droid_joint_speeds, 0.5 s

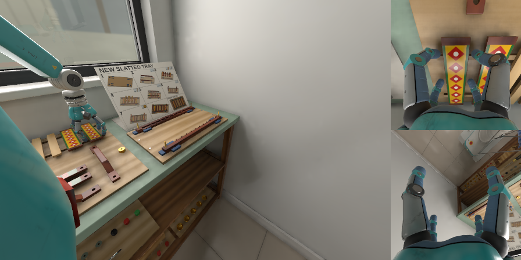R joints 92 30 -51 85 94 -113 -14, 444 -61 394, 0 0 -100, 0 100 0, 126, tips 0 -73 123, 72 0 123, 0 72 123, -72 0 123. L joints 6 100 -63 83 -62 37 -161, 195 696 29, -1 0 -100, -71 -71 1, 77, tips 0 45 123, 45 0 123, 0 -45 123, -45 0 123. Torso joints 535. Base. Head 42 32. Camera 143 60 331, 63 57 -53, 67 -74 0

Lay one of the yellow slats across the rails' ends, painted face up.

[0.00, 0.00, 0.00, 0.00, 0.00, 0.00, 0.00, 0.00, 0.000, 0.000, 0.000, 0.000, 0.000, 0.000, 0.000, 0.000, 0.000, 0.000, 0.000, 0.000, 0.00, -0.02, 0.00, -0.02, -0.01, 0.00, 0.00, 0.39, 0.000, 0.000, 0.000, 0.000, 0.000, 0.000, 0.000, 0.000, 0.000, 0.000, 0.000, 0.000, 0.000, 0.000, 0.000, 0.000, 0.00, 0.00]
